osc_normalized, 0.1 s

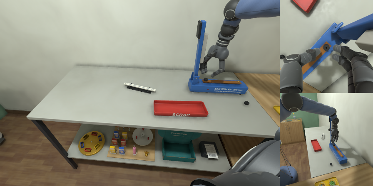R 600 -747 140, 3 5 -100, 98 17 4, 36, tips 0 -30 176, 15 29 178, -15 29 178. Camera 130 -44 590, 69 -32 -65, -42 -91 0

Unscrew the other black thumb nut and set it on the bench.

[0.003, 0.000, -0.044, 0.000, 0.000, 0.000, 0.55, 0.000, -0.027, 0.000, 0.000, 0.021, 0.006, 0.000, 0.022, 0.006]
